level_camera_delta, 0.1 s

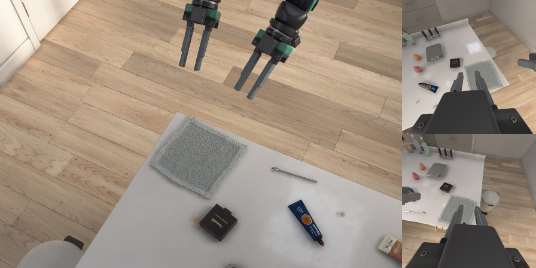R -49 839 756, -26 68 -68, -93 0 36, 28. L 82 839 671, -51 68 -53, -72 0 69, 28. Base. Camera 1872, -2 84 55, 100 3 0

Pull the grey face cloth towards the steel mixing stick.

R500507500 L500507500 B500500500
